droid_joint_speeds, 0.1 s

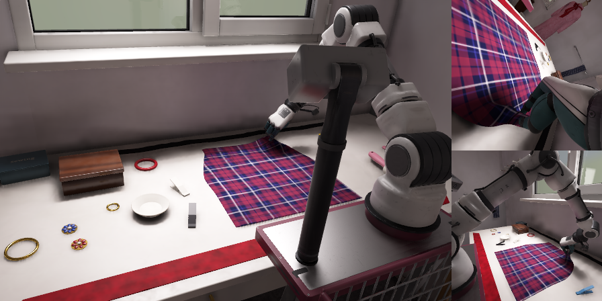R joints 7 50 -5 92 -126 -63 3, 879 -81 51, 36 21 -91, -50 87 0, 1, tips 15 29 123, 20 46 124, 6 44 65, -10 41 57. Camera -200 615 652, 80 -38 -47, -40 -92 6

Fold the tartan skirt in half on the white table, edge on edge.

[-0.05, -0.34, 0.01, 0.44, -0.07, 0.01, -0.16, 0.99, 0.001, 0.014, 0.001, 0.000, 0.000, 0.000, 0.000, 0.005, -0.010, 0.000, 0.009, -0.008]
